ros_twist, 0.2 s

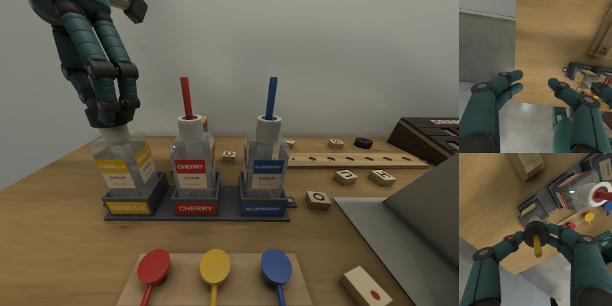R 392 160 171, -7 -1 -100, -51 -86 4, 33, tips 0 -25 145, 12 25 146, -12 25 146. L 441 367 259, 0 0 -100, 8 -100 0, 40, tips 0 29 145, 12 -28 147, -12 -28 146. Base. Head 0 30. Camera 192 0 219, 87 0 -50, 0 -100 0

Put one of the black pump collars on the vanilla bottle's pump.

right_twist: {linear: {x: -0.002, y: -0.002, z: -0.006}, angular: {x: -0.07, y: -0.15, z: 0.00}}
right_gripper: {position: 0.018}
right_thumb: {thumb_x: 0.000, thumb_y: 0.000, thumb_z: 0.000}
right_index: {index_x: 0.000, index_y: 0.000, index_z: 0.000}
right_middle: {middle_x: 0.000, middle_y: 0.000, middle_z: 0.000}
left_twist: {linear: {x: 0.000, y: 0.000, z: 0.000}, angular: {x: 0.00, y: 0.00, z: 0.00}}
left_gripper: {position: 0.040}
left_thumb: {thumb_x: 0.000, thumb_y: 0.000, thumb_z: 0.000}
left_index: {index_x: 0.000, index_y: 0.000, index_z: 0.000}
left_middle: {middle_x: 0.000, middle_y: 0.000, middle_z: 0.000}
cmd_vel: {linear: {x: 0.000, y: 0.000}, angular: {z: 0.00}}
head: {pan: 0.00, tilt: 0.00}
